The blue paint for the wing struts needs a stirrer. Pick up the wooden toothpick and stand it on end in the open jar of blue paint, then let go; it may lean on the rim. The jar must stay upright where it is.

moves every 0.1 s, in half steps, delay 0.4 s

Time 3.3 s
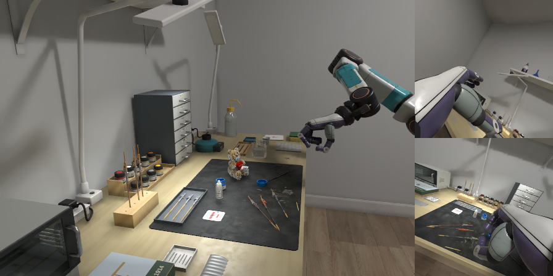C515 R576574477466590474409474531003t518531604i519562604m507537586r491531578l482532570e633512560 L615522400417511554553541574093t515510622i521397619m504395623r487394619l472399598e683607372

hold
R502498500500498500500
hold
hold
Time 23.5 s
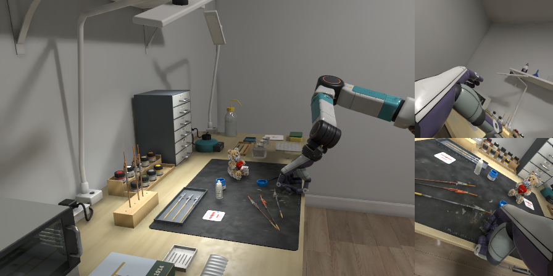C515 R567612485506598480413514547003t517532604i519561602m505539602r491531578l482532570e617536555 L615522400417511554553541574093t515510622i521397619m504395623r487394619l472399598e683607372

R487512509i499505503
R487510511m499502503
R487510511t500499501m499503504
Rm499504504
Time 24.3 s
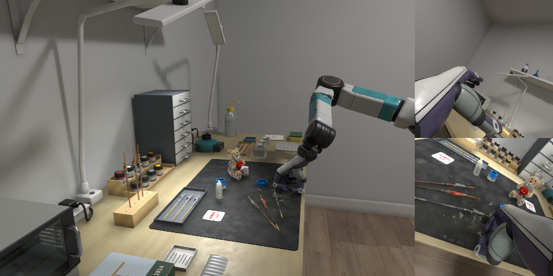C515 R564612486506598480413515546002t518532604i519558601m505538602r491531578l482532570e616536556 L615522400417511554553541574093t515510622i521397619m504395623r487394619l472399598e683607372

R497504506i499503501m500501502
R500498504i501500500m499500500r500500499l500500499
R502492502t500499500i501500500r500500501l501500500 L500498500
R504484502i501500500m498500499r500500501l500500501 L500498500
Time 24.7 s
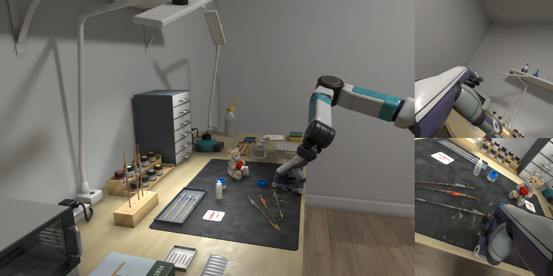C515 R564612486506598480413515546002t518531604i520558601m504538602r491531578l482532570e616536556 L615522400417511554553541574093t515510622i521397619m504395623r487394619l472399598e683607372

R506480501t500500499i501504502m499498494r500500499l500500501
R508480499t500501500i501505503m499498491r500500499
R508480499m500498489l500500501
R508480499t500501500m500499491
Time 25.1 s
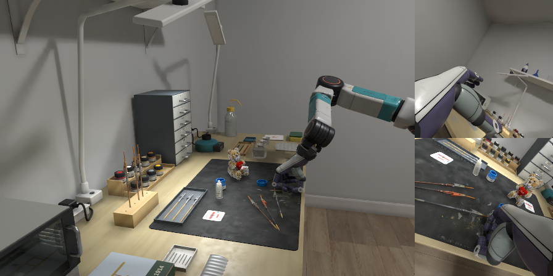C515 R564611487507598480413515546003t518531604i521558601m503539602r491531579l482532569e617536556 L615522400417511554553541574093t515510622i521397619m504395623r487394619l472399598e683607372

R506484499i499501501
R504490498m501500497
R502494500
Ri499500500m501500499
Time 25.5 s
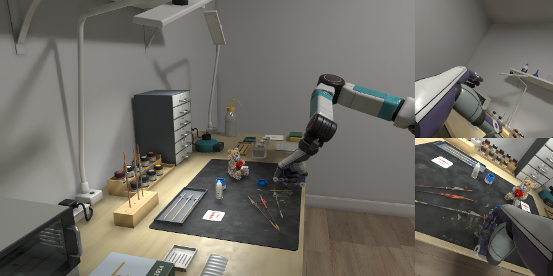C515 R565607487507598480413515546003t518531604i522563604m503537592r491532579l482532570e618535557 L615522400417511554553541574093t515510622i521397619m504395623r487394619l472399598e683607372

Rm500500499
Ri499500500m500500499
hold
Ri499500500m501500500
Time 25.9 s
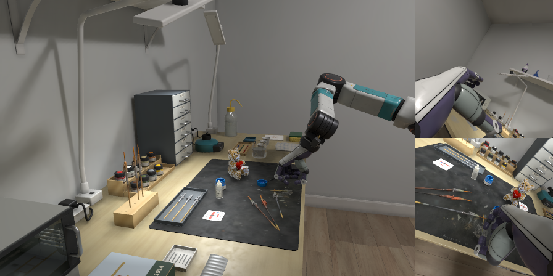C515 R566605486507598480413515546003t518532604i521563605m504536588r491532579l482532570e619534557 L615522400417511554553541574093t515510622i521397619m504395623r487394619l472399598e683607372

R500500500m501500500
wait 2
R498498502500506500500
R496498502500512500500
R496500502502518498500i499500500
R496500504504526498500m501500500
R496500502504532498500e486494475
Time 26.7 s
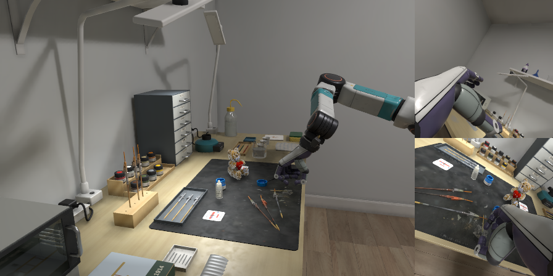C515 R566605486507598480413515547003t518532604i519563605m505536587r491532579l482532570e618534557 L615522400417511554553541574093t515510622i521397619m504395623r487394619l472399598e683607372

R498500502502534498500
R498500502502534498500
R498500502504534498500m501500500
R496502500504534498500 L500500500
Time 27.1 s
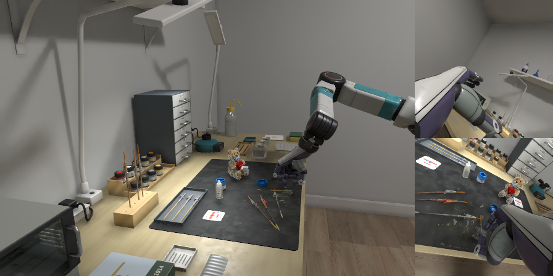C515 R564605487504598481422515561003t518532604i519564605m505536587r491532579l482532570e617532554 L615522400417511554553541574093t515510622i521397619m504395623r487394619l472399598e683607372

R498502498504534498500 L500500498
R498502500504536498500
R498502500504536498500
R498502502502534498500
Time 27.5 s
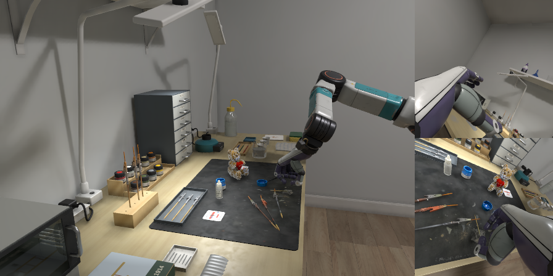C515 R564605488501598483441515580003t518532604i518564605m506536587r491532579l482532570e614531547 L615522400417511554553541574093t515510622i521397619m504395623r487394619l472399598e683607372

R498502502502534498500
R498502502504534498500 L500498502
R498504502504536498500e488512475
R498506502502536498500
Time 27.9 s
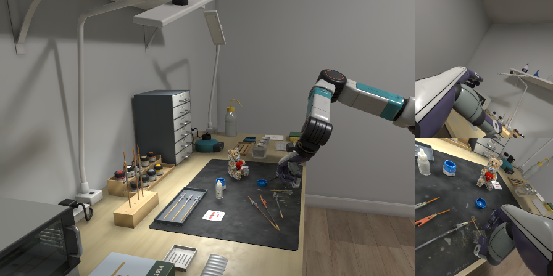C515 R563606487498599486465513593003t518532604i518564605m507536587r491532579l482532570e611530539 L615523400417511554553541574093t515510622i521397619m504395623r487394619l472399598e683607372

R496508502502534500500
R496516502504528500500
R494524503502520498500
R496526504500510498500
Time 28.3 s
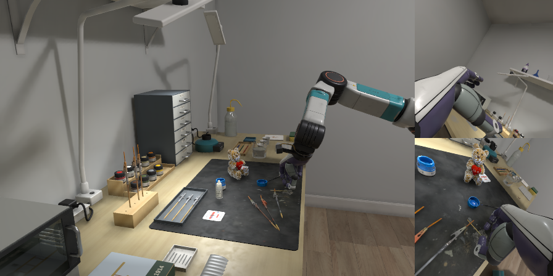C515 R562607488495599489495511599003t518532604i518564605m507536587r491532579l482532570e608532532 L615523400417511554553541574093t515510622i521397619m504395623r487394619l472399598e683607372

R498520502500504500500
R498518500
R498518498i499502503
hold
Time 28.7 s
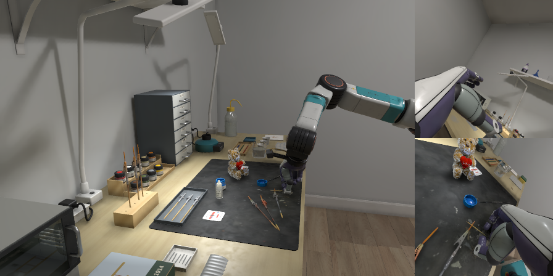C515 R561611489494599492511509599003t518532604i519563604m507536587r491532579l482532570e606534528 L615522400417511554553541574093t515510622i521397619m504395623r487394619l472399598e683607372

R500518496i499503505 L496500500
R500518498
Ri499504506
hold
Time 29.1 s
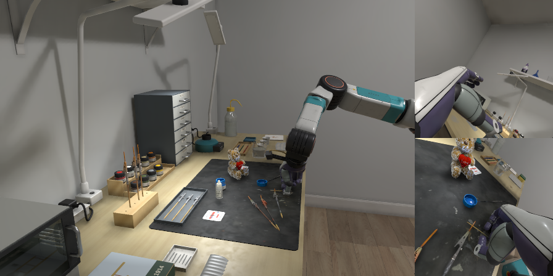C515 R561612489493599492512508599002t518532604i519562602m507536587r491532579l482532570e606535528 L616522400416511554553542574093t515510622i521397619m504395623r487394619l472399598e683607372

Ri498505507
Rt500502500i499503505
R498518498t500505500i500498503
R500518500i500498502
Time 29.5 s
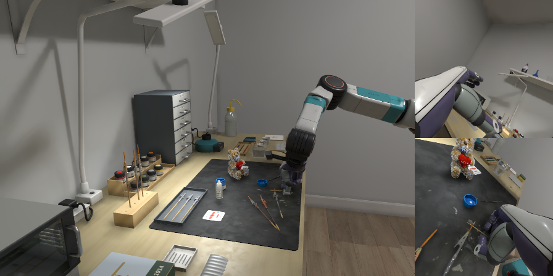C515 R561612489493599492512508599002t518532604i519561602m507536587r491532579l482532570e606535528 L615522400417511554553542574093t515510622i521397619m504395623r487394619l472399598e683607372

Rt500505500
Ri500498502
Ri500498502
Rt500504501i500498502
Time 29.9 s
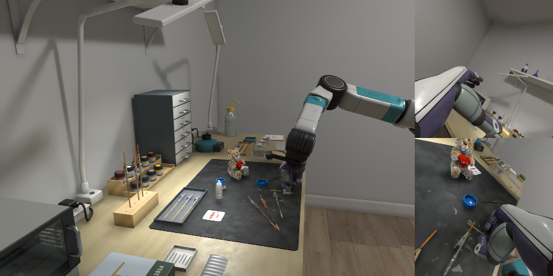C515 R561612489493599493512508599000t518534604i519560602m507536587r491532579l482532570e606535528 L615522400417511554553542574093t515510622i521397619m504395623r487394619l472399598e683607372

R500516500i500498502
Rt500504501i500498502
Ri500497501
Ri500497501
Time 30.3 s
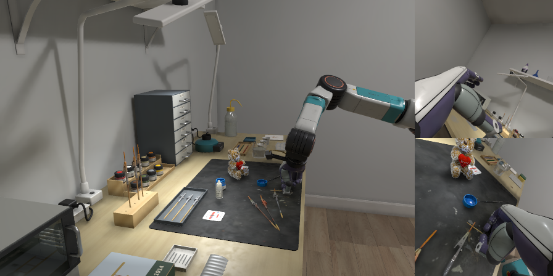C515 R561612489493599492512509599000t517537603i519558601m507536587r491532579l482532570e606535528 L615522400417511554553541574093t515510622i521397619m504395623r487394619l472399598e683607372

Rt500503501i500497501
L498500502
Rt500503502
hold
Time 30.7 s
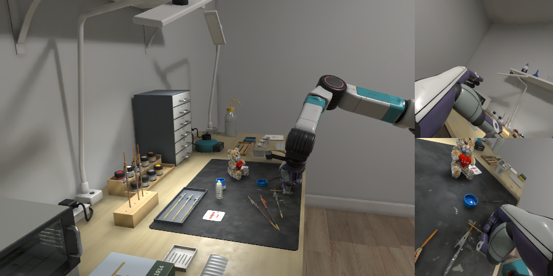C515 R560612489493599492512509599000t517538603i520555602m507536587r491532579l482532570e606535528 L615522400417511554553541574093t515510622i521397619m504395623r487394619l472399598e683607372

hold
Rt501503502
hold
hold
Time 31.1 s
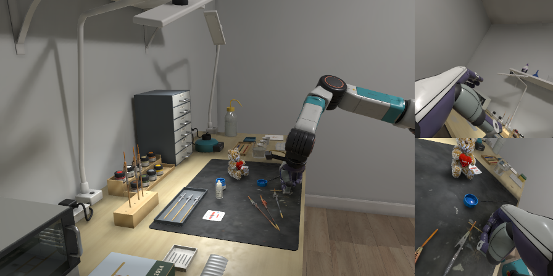C515 R560612489493599492512509599000t517540602i520553602m507536587r491532579l482532570e606535528 L615522400417511554553541574093t515510622i521397619m504395623r487394619l472399598e683607372

hold
hold
hold
Rt501500501i500499500r500500499
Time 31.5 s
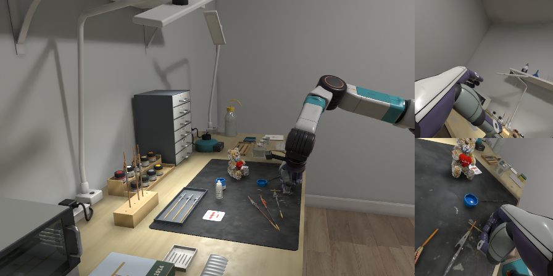C515 R560612489493599492512509599000t517540602i520553602m507536587r491532579l482532570e606535528 L615522400417511554553541574093t515510622i521397619m504395623r487394619l472399598e683607372

Rt501502499i501497498m500499496r501499496l501500497
Rm500498496l502499496
Rt501503500m500498496r500499496
Ri500498500m500498496r500499496l501499496
Rm500498496r500499496l501499496
Rm500499496r500499496l501499496
Rm500499496r500499496l501500497
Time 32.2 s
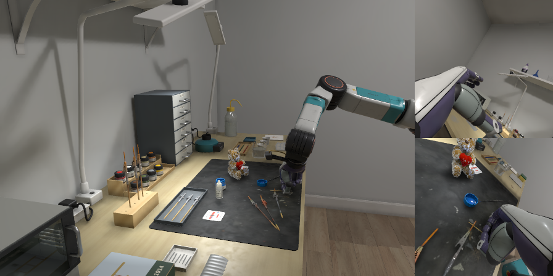C515 R561613489494599492512509599000t517541601i521551601m507535584r492531576l482532568e606535528 L615522400417511554553541574093t515510622i521397619m504395623r487394619l472399598e683607372

Rt501504500i501497499m500499496r500499496
R502510504t501506498i501495497m500499496r500499496l500500498
R500508504m500499496r500499496l500500498
Rt501507498m500500497r500499496l500500498
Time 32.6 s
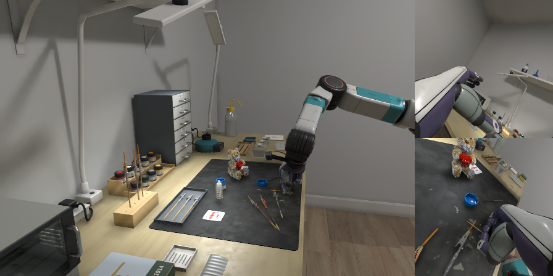C515 R560613489494599492512509599000t517541601i520551601m507533579r492530572l484530563e606535528 L615522400417511554553541574093t515510622i521397619m504395623r487394619l472399598e683607372

Ri501494497m500500497r500500496l500501498
hold
Rm500500497r500500497l500500499
hold
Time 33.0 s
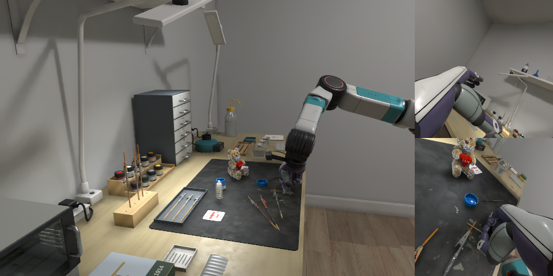C515 R560612489494599492512509599000t517541601i520551601m507532575r492529569l483530560e606535528 L615522400417511554553541574093t515510622i521397619m504395623r487394619l472399598e683607372

R502508504
R502504504
R506502503
R512500501
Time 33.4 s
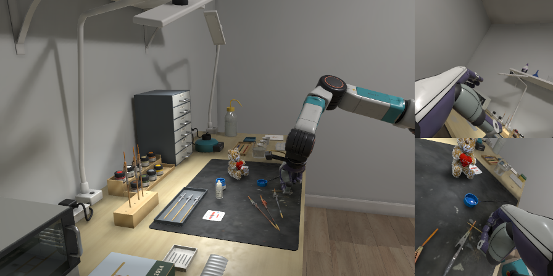C515 R560612489494599492512509599000t517541602i520551601m507532572r492528565l483531557e606535528 L615522400417511554553541574093t515510622i521397619m504395623r487394619l472399598e683607372

R520500500i501494495m500501500r500501498
R524500498500498500500
R522496498 L500500500
R516490500
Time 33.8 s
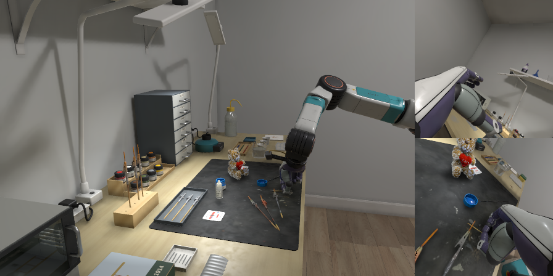C515 R561612489494599492512509599000t517541602i520551602m507532570r492528565l483531557e606534528 L615522400417511554553541574093t515510622i521397619m504395623r487394619l472399598e683607372

R510482499
R506478499
R504476500
R502478500
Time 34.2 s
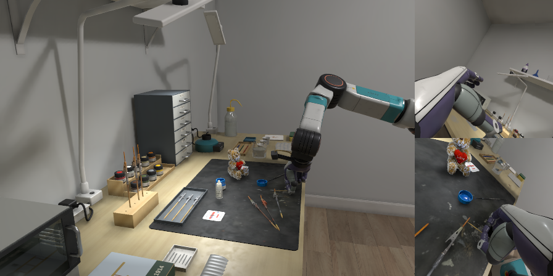C515 R565612489494599492511509599000t517541602i520551602m507533570r492529564l483531557e607533530 L615522400417511554553541574093t515510622i521397619m504395623r487394619l472399598e683607372

R500482500
R500490500
hold
hold
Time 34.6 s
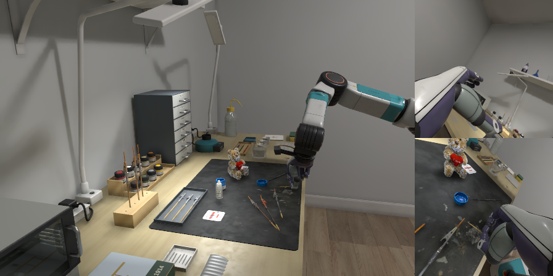C515 R567608488494599492511509599000t517541602i520551602m507533570r492529564l483531557e608531531 L615522400417511554553541574093t515510622i521397619m504395623r487394619l472399598e683607372

R498496500502494500500
R496492500504486500500
R492486499506476499500
R490484501508470499500e502494500
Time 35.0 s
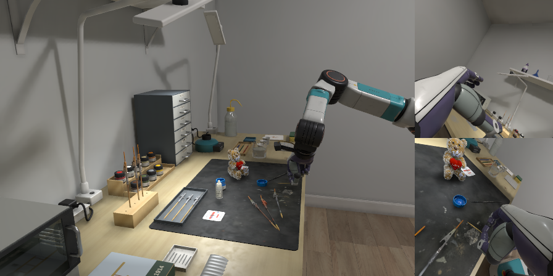C515 R567605488494599492511509599000t517541602i520551602m507533570r492529564l483531557e609530531 L615522400417511554553541574093t515510622i521397619m504395623r487394619l472399598e683607372

R488484501510468499500e502494498
R486484501512466499500e502492496
R484482498512466499500
R484480498512466499500
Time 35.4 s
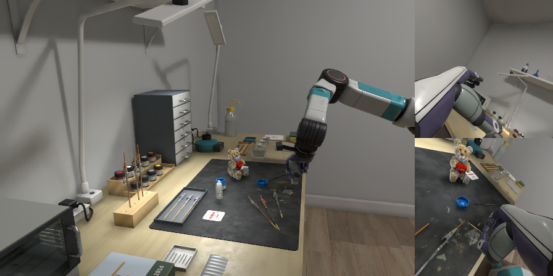C515 R566604488495600494500506600000t517541602i520551602m507533570r492529564l483531557e609529531 L615522400417511554553541574093t515510622i521397619m504395623r487394619l472399598e683607372

R484482498514466499500
R482484498514466499500
R482484500514466499500
R482484502514466501500
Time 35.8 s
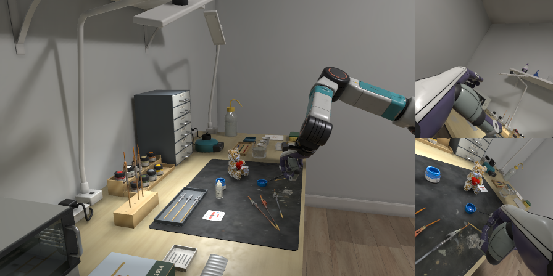C515 R562600489497600501475498597000t517541602i520551602m507533570r492529564l483531557e609527530 L615522400417511554553541574093t515510622i521397619m504395623r487394619l472399598e683607372

R482484500514466501500
R480486500516468500500
R478488498516468500500
R478486496516466500500e499506510
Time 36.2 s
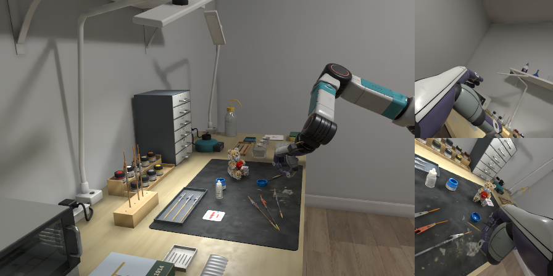C515 R558596489496599513448487584000t517541602i520551602m507533570r492529564l483531557e611523530 L615523400417511554553541574093t515510622i521397619m504395623r487394619l472399598e683607372

R478486498516466502500e496516518
R478490502516468502500e500508516
R478490502518468502500e503500510
R478488500518468502500e501506512
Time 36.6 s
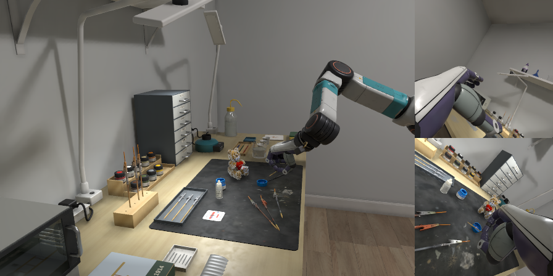C515 R553593489492597523428478566000t517541602i520551602m507533570r492529564l483531557e611523530 L615522400417511554553541574093t515510622i521397619m504395623r487394619l472399598e683607372

R478490504516470500500e500514522
R478492504516470500500e502510522
R478490500518468502500
R476490500518468502500
